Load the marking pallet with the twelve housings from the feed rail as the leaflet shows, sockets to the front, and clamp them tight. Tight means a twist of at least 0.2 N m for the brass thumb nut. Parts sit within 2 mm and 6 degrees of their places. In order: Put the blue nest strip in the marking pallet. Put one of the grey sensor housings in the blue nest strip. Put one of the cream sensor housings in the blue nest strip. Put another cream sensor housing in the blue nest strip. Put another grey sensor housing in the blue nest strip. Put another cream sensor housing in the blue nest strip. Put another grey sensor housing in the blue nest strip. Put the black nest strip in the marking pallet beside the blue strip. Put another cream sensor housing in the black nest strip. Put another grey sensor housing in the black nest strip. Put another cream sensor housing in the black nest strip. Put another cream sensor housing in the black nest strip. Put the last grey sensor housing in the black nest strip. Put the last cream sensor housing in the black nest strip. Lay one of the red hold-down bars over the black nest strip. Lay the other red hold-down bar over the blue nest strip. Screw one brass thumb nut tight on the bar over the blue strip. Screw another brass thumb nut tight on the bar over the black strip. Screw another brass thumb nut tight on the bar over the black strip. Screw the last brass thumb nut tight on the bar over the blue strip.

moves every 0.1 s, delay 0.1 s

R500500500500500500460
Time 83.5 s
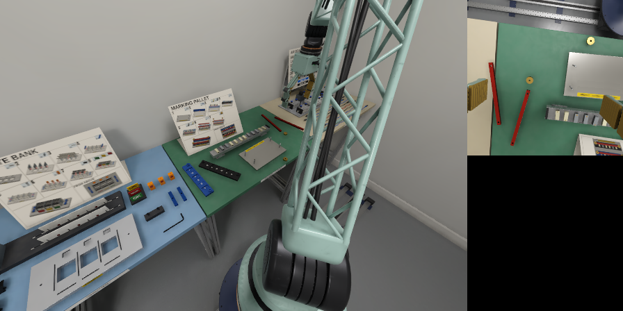C546 R586610461500600500419500441176e559468362

R497501498500500500460
R493502496500500500460
R481506489500500500460
R467510481500499500460
R454514473500499500460
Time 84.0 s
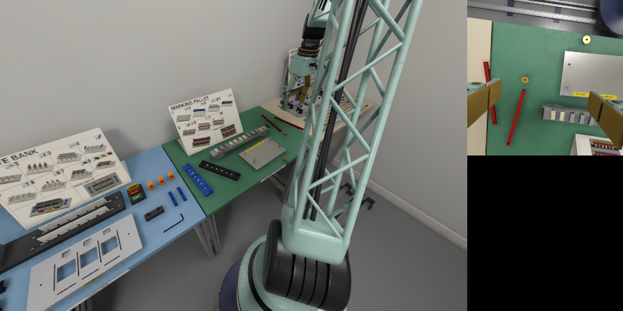C546 R580612458500600500419500441136e557467360

R448516468500499500460
R445517467500499500460
R444517466499499501460
R444517466499499501470
R445517467
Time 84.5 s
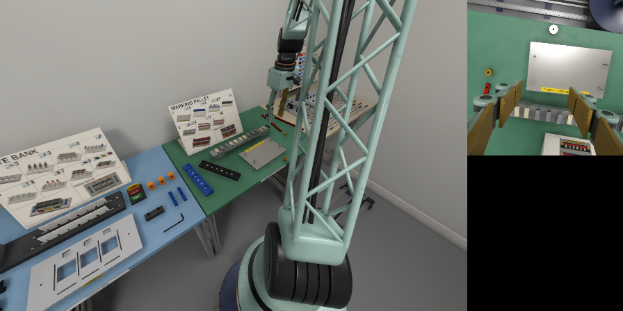C546 R553621442501600501420502439073e545460352

R444517466499499502500
R444517467
R444518466
R444518466498499502500
R444518466
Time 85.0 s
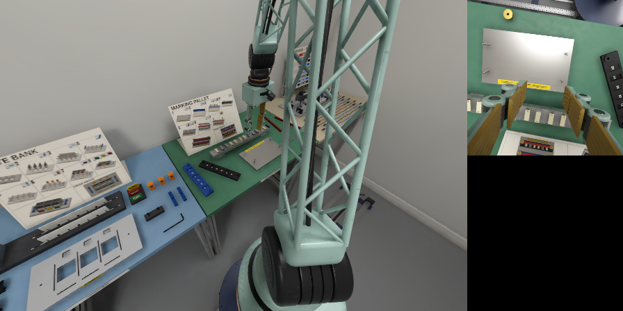C546 R524630424502600501421502439064e531456346

R444517467499498502500
R444517467
R444517467499499503500
R444518467
R444518467498499503500
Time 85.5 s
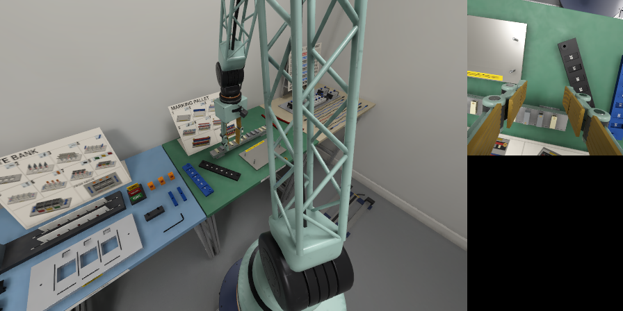C546 R496639407502600502422503437064e515456343

R444518466
R444518467
R444518467499499503500
R444518467
R449517470
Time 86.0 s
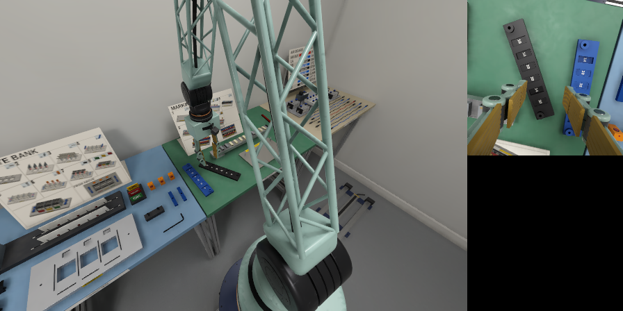C546 R467648390502600502423503436064e496459341

R458517475498499503500
R472519484
R485524492
R495525498
R499521500499500502500
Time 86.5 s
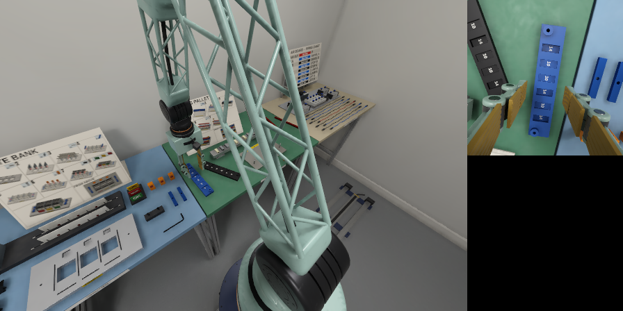C546 R451659380501600501424501435064e480465342

R500513500
hold
hold
hold
hold
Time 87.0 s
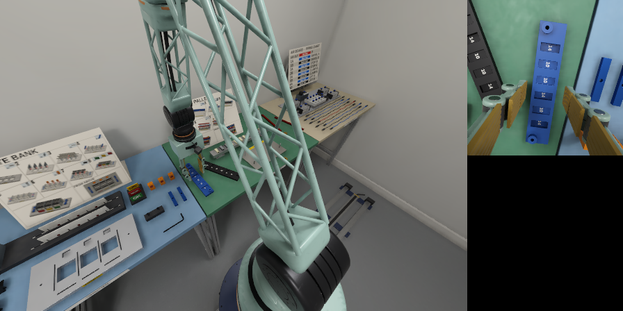C546 R451663380500600500424500435064e477469346

R500501501
R500504501
R500508501
R500515501
R500520501
R500519500
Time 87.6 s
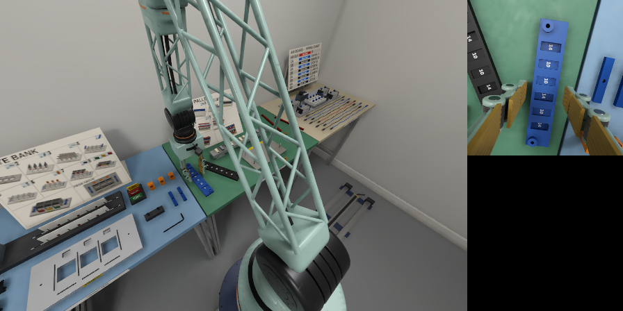C546 R451667381500600500424500435064e475471349

R500512500
hold
hold
R500500500
hold
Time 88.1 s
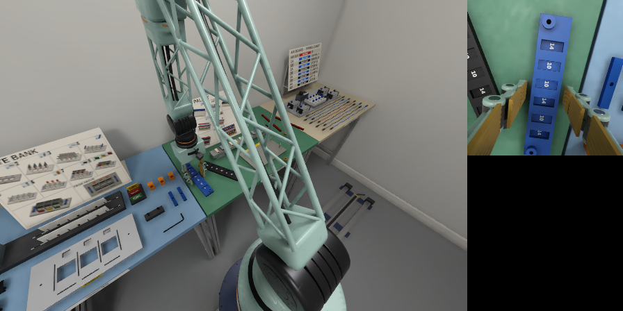C546 R451672381500600500424500435064e472475353

hold
hold
R500500500500500500472
hold
hold
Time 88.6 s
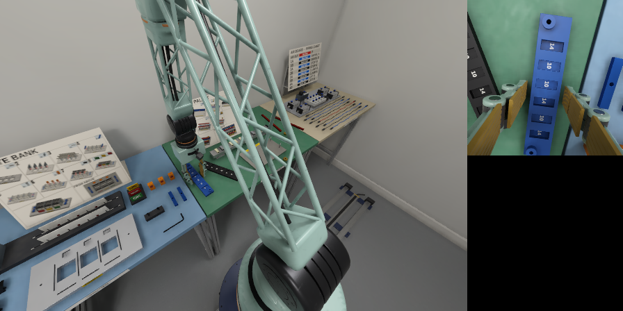C546 R451672381500600500424500435059e472475353

hold
hold
hold
R500498500
R500494500
R500485500
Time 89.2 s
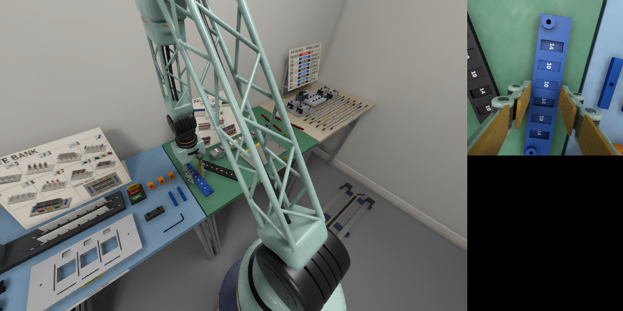C546 R451672381500600500424500435047e472475353

R500472500
R505463501500498500500
R513461504500494500500
R526469511500488500500
R543481518499482499500
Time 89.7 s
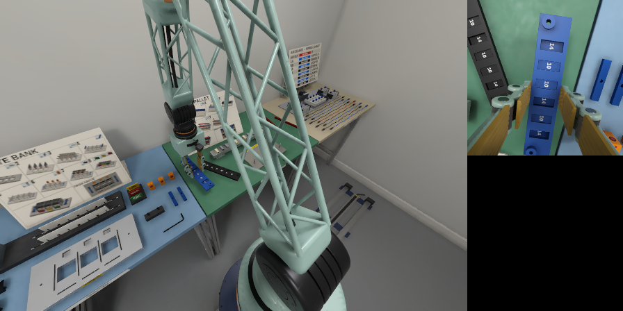C546 R453658381500600501427500432047e481465343

R556492523499477499500
R562499525500474499500
R564500524501473498500
R564500524502473497500
R564500524501474497500
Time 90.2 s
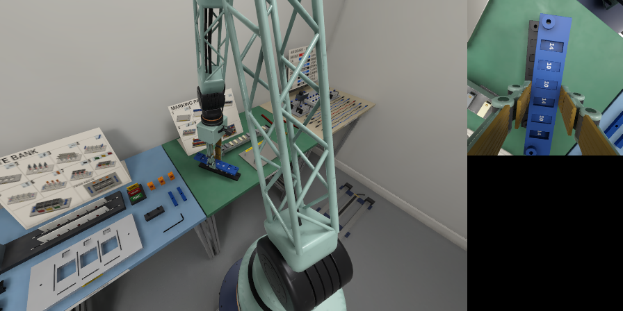C546 R480653392497600499460498408047e502461348

R564500525501473497500
R564500525501473497500
R564500524501473497500
R564500524502473497500
R564501525502473497500
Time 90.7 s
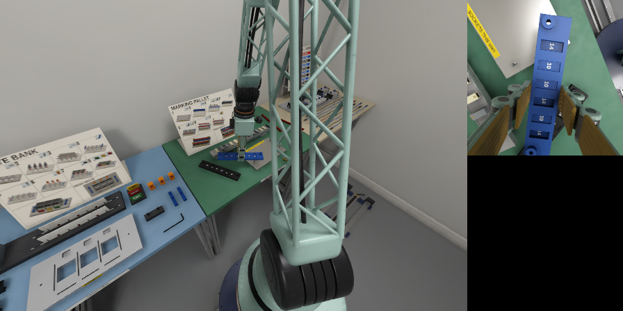C546 R513653405497600499508499400047e523462355

R564501525501473497500
R563501525501474497500
R557501522501477497500
R546501517501481497500
R530506512501487497500
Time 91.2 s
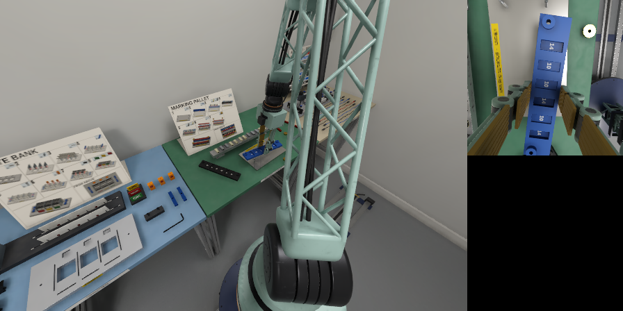C546 R544653417497600499553501415047e542465361

R514513505501494497500
R504515502
R500511500
R500505500
hold
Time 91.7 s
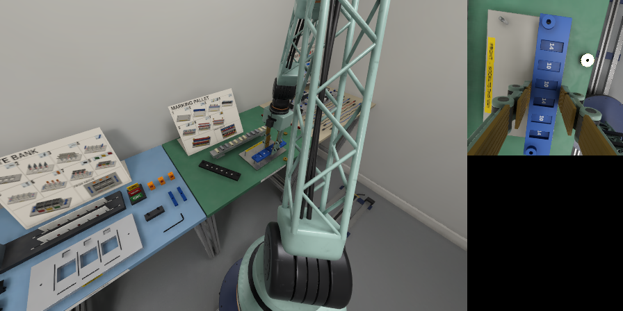C546 R552658421500600500562500422047e546469366

hold
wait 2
R500501500
R500502500
R500504500
R500505500
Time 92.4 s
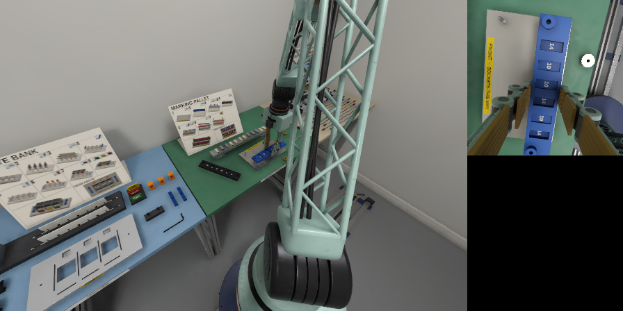C546 R552659421500600500562500422047e546470367

R500505500
R500505500
R500505500
R500504500
R501502499
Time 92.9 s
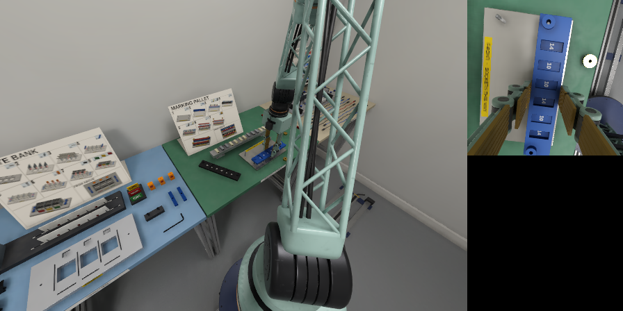C546 R552662421500600500562500422047e547471369

hold
R501500501
R500500501
R499501501
hold
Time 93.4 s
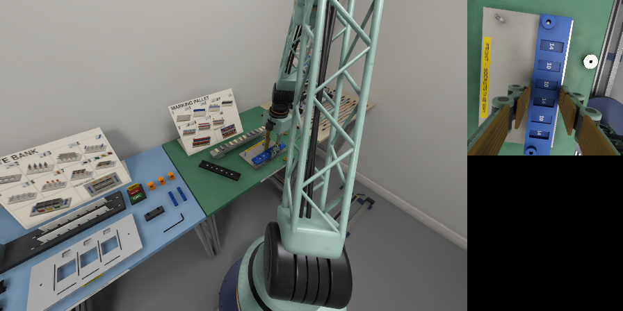C546 R552663421500600501562501422047e547472370

R499501499
R500501499
R500502500
R501504500
R500505500
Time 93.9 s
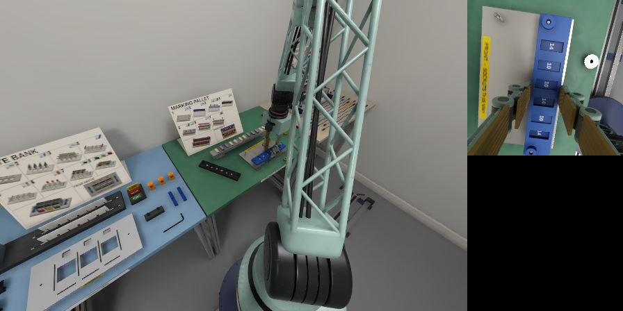C546 R552664421500600500562500422047e547472371

R500505500
R500504500
R500505500
R500505500
R500506500
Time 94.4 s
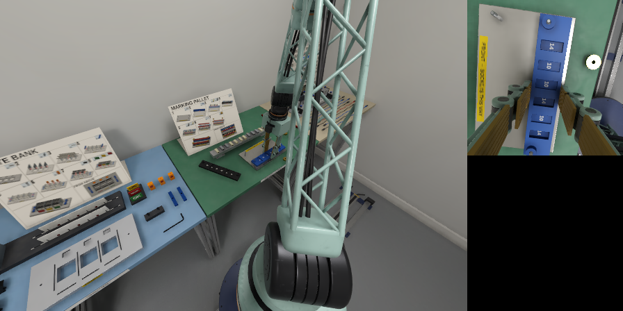C546 R552667421500600500562500422047e547474373

R500505500
R500504500
hold
hold
R500500500500500500510
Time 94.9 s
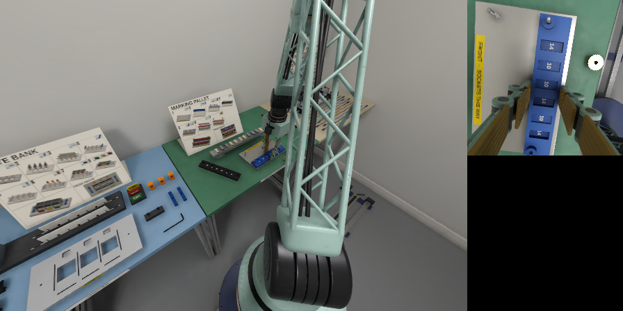C546 R552669421500600500562500422047e547476375

R500500500500500500508
R500500500
hold
hold
hold
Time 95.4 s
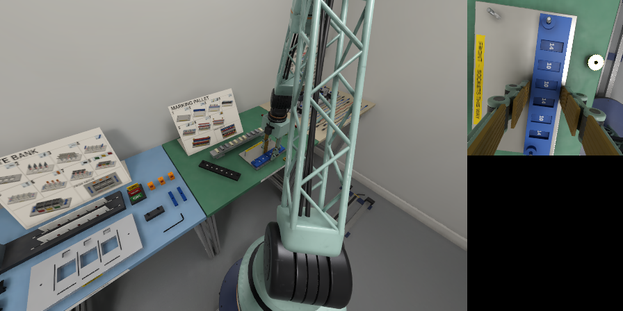C546 R552669421500600500562500422056e547476375

R500498500
R500494500
R500485501
R499474503
R496471514
R492475530
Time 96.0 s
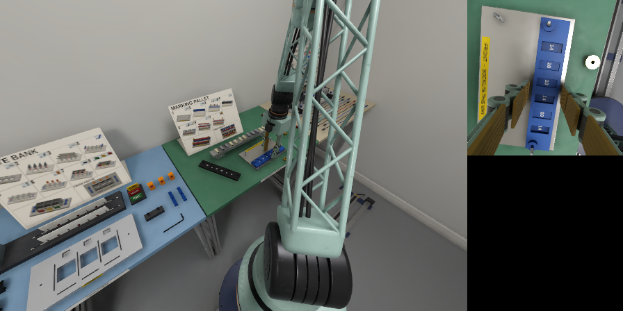C546 R552663421500600500562500422056e546472370

R488486547499501500490
R484494558
R482500564500501500500
R481502567501501500500
R482502563
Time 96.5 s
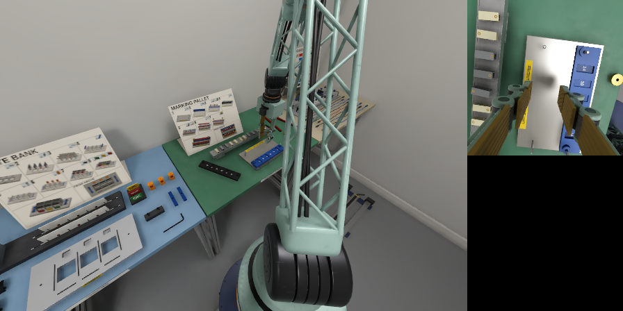C546 R546655445500600499561499421046e542476375

R484502558502501501500
R488504545
R492508528
R496511513
R499512504503500500500
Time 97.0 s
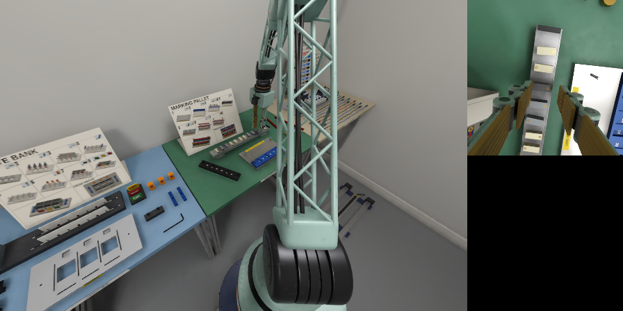C546 R539657470500600497560498420046e537488389

R500510501
R500505500
hold
R500500500
hold
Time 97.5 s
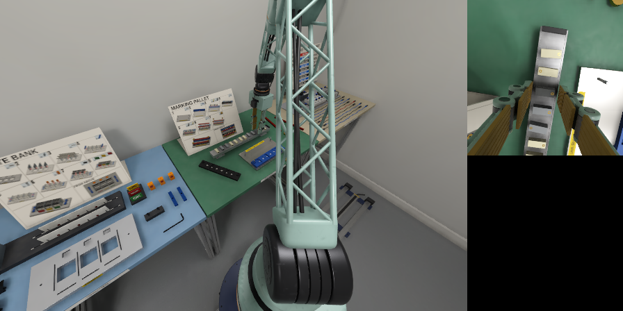C546 R538661471500600500560500420046e537490390

hold
R500500500500500500481
hold
hold
hold
hold
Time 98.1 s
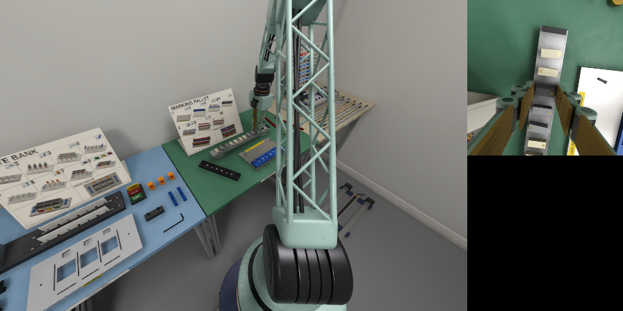C546 R538661471500600500560500420034e537490390

hold
R500498500500500500493
R500493500500500500504
R500488500500501500500
R500486499500502500500
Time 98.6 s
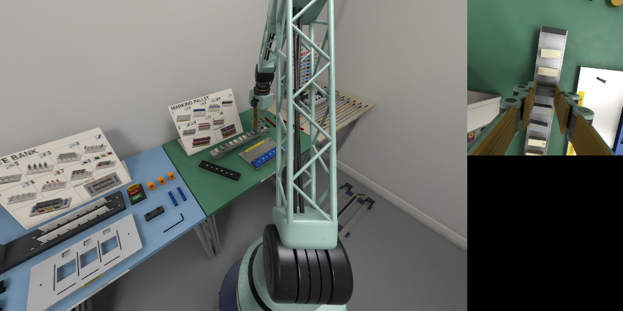C546 R538659471500600500560500420033e537489390

R503490496500509500500
R507495492500519500500
R510498487500530500500
R513499484499539500500
R514500481499543500500
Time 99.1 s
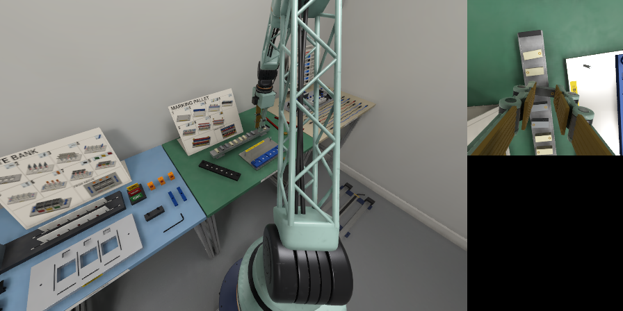C546 R542655467500600501531501405033e538485386

R514501481499544500500
R514500481499544500500
R515499481499544500500
R515500480499545500500
R515500481499545500500
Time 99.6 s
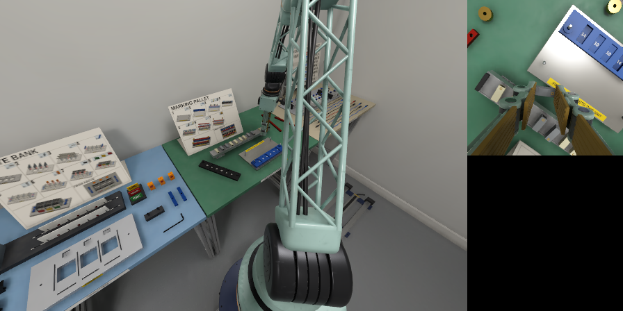C546 R549655457499600501452500412033e543481381

R515500481499545499500
R515500480499546499500
R515500481499546499500
R515500480499545500500
R515500481499545500500
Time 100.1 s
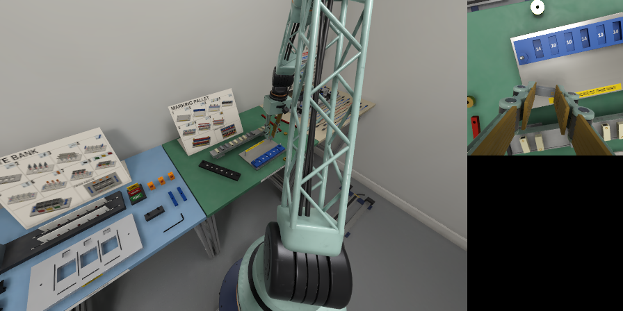C546 R557655447500600501403500476033e548477376

R514500481499545500500
R515500481499545500500
R515500480499545500500
R514500481499544500500
R511504485499535499500
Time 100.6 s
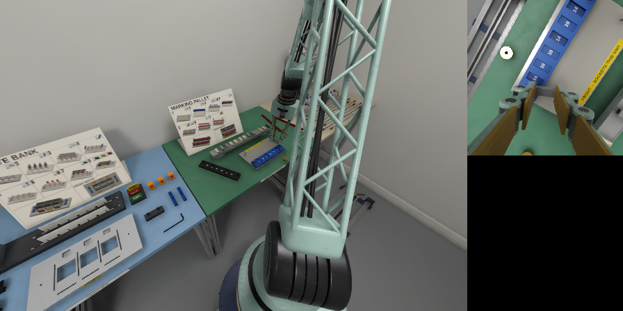C546 R564655438499600501412499548033e553474371

R508508490499524499500
R504515495499512499500
R502519498
R500517500500501500500
R499509500
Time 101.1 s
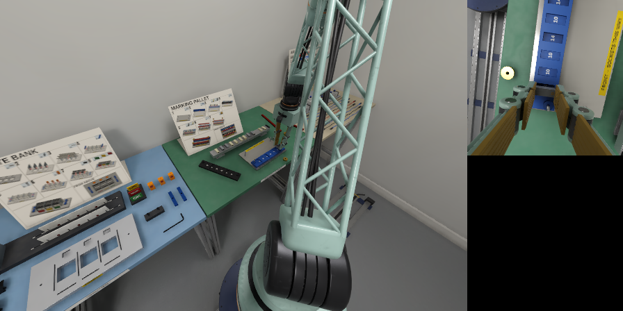C546 R568662433500600499437500578033e556476373

R500502500
R500500500
hold
hold
R500501500
R499503499500499500500
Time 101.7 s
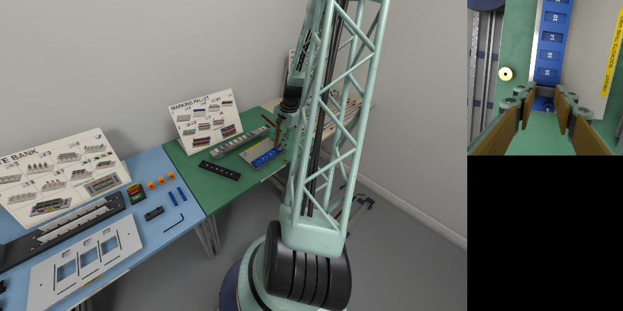C546 R568663433500600500437500578033e556477375

R499505499
R500507499
R500506500
R500504500
R500501500
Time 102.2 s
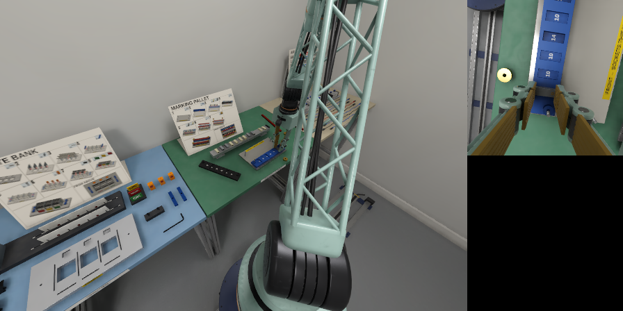C546 R567666433500600500437500577033e556478376

hold
hold
R500501500500500500512
hold
hold
hold
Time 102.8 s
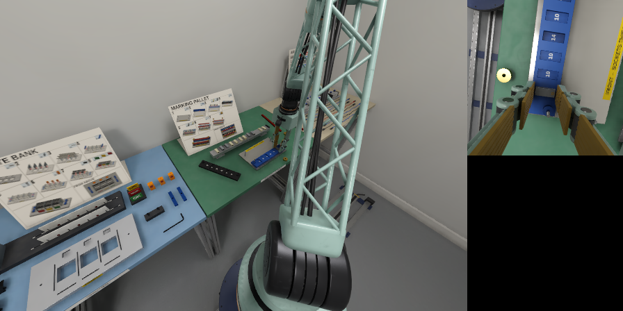C546 R567666433500600500437500577045e556478376

R500497500
R500493500
R499485502
R498477505
R493476514500501500500
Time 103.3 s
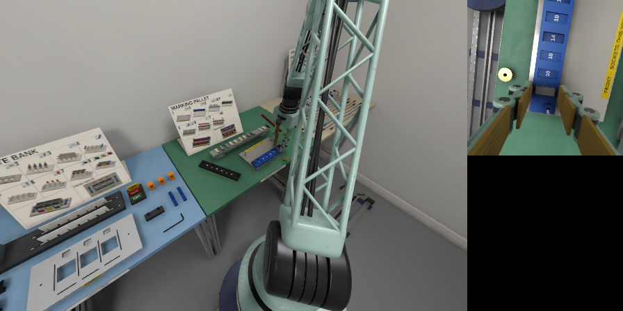C546 R567663433500600500437500577045e556477374

R485483530
R477493545499501500500
R472499555499502500500
R470500559500502500500
R469501560501502500500
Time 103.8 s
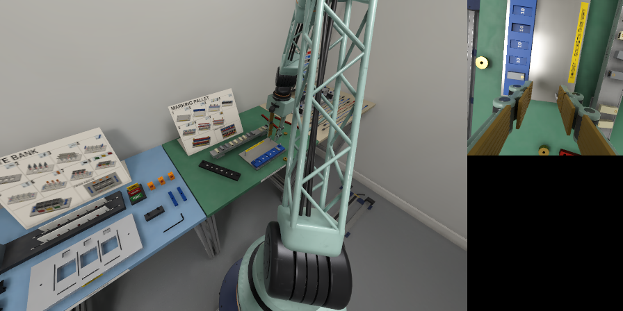C546 R559655450500600499438501579045e549478378

R472502555502502501500
R477503546
R485506531503501501500
R492511516
R497513505
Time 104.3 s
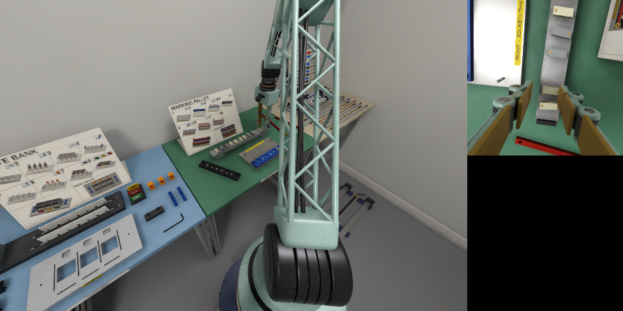C546 R546656475500600498441502581045e541491391

R500513501
R500510500
hold
R500502500500500500500
hold
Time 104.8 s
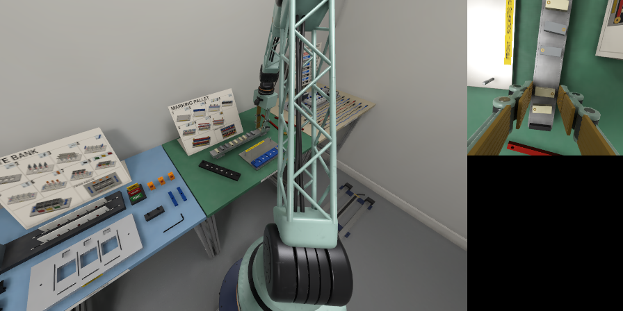C546 R545662476500600500441500581045e541493393

hold
R500500499500500500481
hold
hold
hold
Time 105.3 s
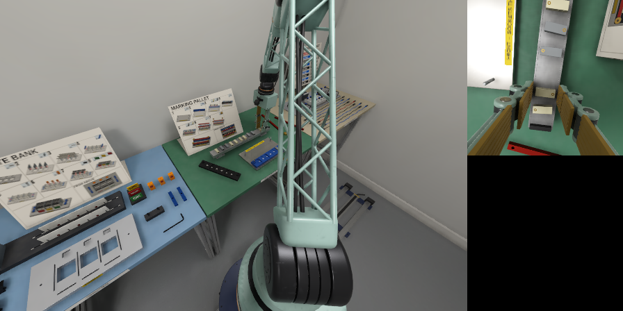C546 R545662476500600500441500581037e541493393

hold
hold
hold
R500495500500500500504
R501490500
R501484499
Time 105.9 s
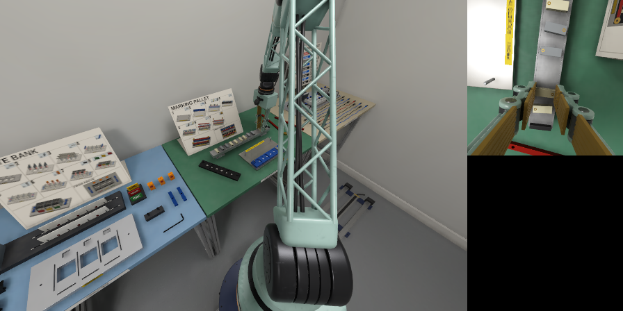C546 R545661476500600500441500581033e541493393

R502484495
R506489481
R511495467500499500500
R516499451
R519500441499498500500
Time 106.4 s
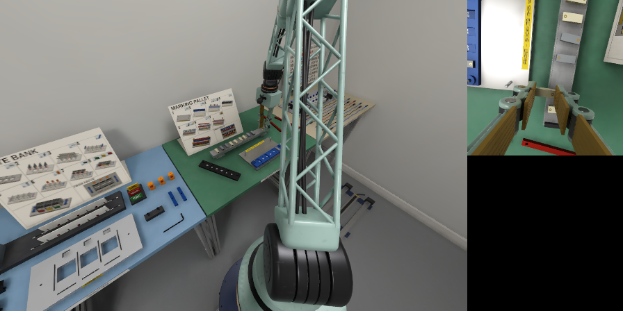C546 R549655467500600501440499580033e543486386

R521500436
R521500436498498500500
R519500441
R517502449497499500500
R511510466
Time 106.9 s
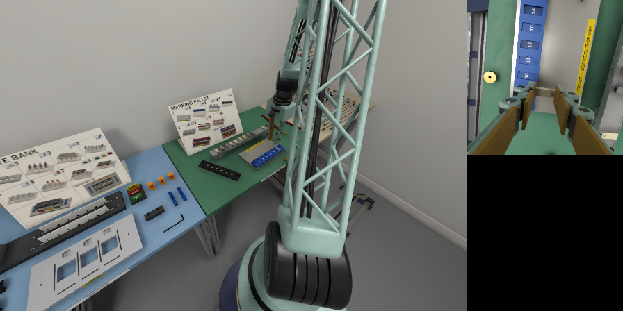C546 R559655435499600503438497578033e549473371

R506518482
R502522494
R500519499
R500511501
R500505501
